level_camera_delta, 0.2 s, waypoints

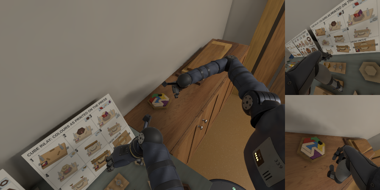R 158 694 759, 0 100 0, -7 0 100, 8, tips 17 30 107, 18 64 108, 7 44 74, -10 40 66, -21 39 60. L -111 596 278, 0 100 0, 99 0 -10, 96, tips 15 12 123, 21 -106 124, 4 -106 125, -13 -107 122, -28 -104 102. Camera 1651, -5 66 75, 100 8 0

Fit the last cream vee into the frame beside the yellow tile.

done
